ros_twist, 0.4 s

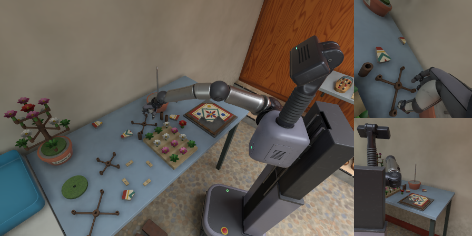R 691 -131 101, 0 0 -100, 96 -27 0, 33, tips 12 8 104, 12 70 105, 5 37 62, -8 34 56. Base. Camera 354 611 867, 15 -70 -69, -96 -26 5

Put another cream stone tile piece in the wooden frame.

twist: {linear: {x: -0.003, y: -0.003, z: 0.001}, angular: {x: 0.00, y: 0.00, z: 0.00}}
gripper: {position: 0.033}
thumb: {thumb_x: 0.000, thumb_y: 0.000, thumb_z: 0.000}
index: {index_x: 0.000, index_y: 0.000, index_z: 0.000}
middle: {middle_x: 0.000, middle_y: 0.000, middle_z: 0.000}
ring: {ring_x: 0.000, ring_y: 0.000, ring_z: 0.000}
cmd_vel: {linear: {x: 0.025, y: 0.055}, angular: {z: -0.050}}
